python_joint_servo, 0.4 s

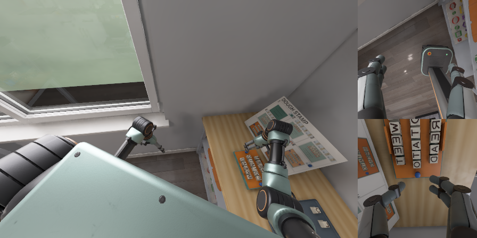R joints 25 5 73 5 -98 -121, 554 -277 109, 0 0 -100, -49 87 0, 49, tips 0 -34 145, 12 32 146, -12 32 146. L joints -17 17 122 17 -104 99, 322 291 114, 0 0 -100, 0 -100 0, 126, tips 0 75 145, 12 -74 147, -12 -74 147. Torso joints 853. Base. Camera 120 29 804, 54 23 -81, 39 -92 0
right.servo_j([0.444, 0.090, 1.275, 0.084, -1.714, -2.111])
right.gripper.move(0.049)
right.move_thumb(0.000, -0.034, 0.145)
right.move_index(0.012, 0.032, 0.146)
right.move_middle(-0.012, 0.032, 0.146)
left.servo_j([-0.293, 0.303, 2.133, 0.300, -1.816, 1.735])
left.gripper.move(0.126)
left.move_thumb(0.000, 0.075, 0.145)
left.move_index(0.012, -0.074, 0.147)
left.move_middle(-0.012, -0.074, 0.147)
torso.move(0.853)
base.move(0.000, 0.000, 0.000)

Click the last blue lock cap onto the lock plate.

right.servo_j([0.433, 0.103, 1.465, 0.100, -1.897, -2.095])
right.move_thumb(0.000, -0.033, 0.145)
